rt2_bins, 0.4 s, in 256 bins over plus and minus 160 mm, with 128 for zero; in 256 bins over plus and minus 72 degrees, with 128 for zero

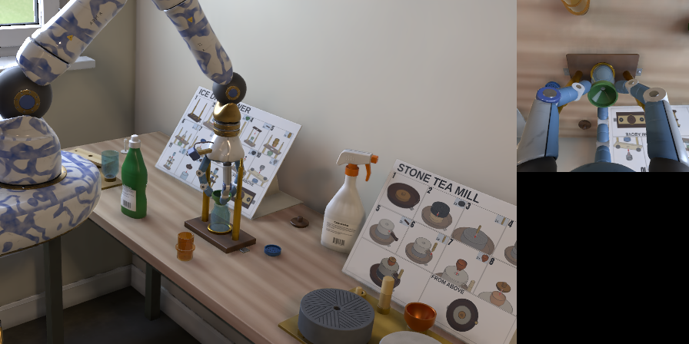R 459 -151 807, -1 0 -100, 50 87 0, 40, tips 0 -28 146, 24 14 146, -25 14 146. Base. Camera -466 -1227 1441, 64 67 -37, 74 -67 8

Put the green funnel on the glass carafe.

0 128 128 120 127 128 128 209 128 128 128 129 127 128 128 128 128 128 128 128
